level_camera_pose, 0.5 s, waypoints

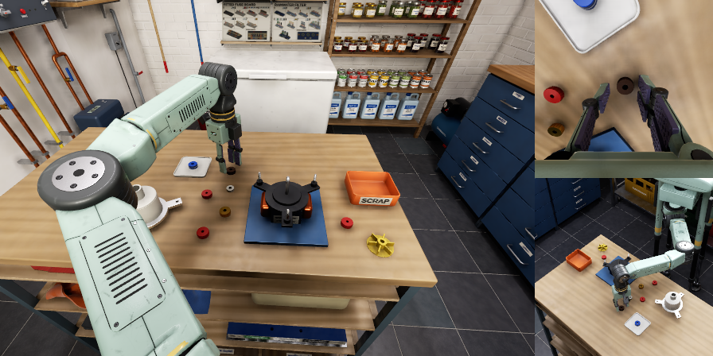R -115 436 583, 0 100 0, 55 0 84, 42. Base. Camera 474, 0 65 76, 100 0 0
R471609396500600500555500584042 B500500500

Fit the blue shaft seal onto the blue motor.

R449598400500600500554500584042
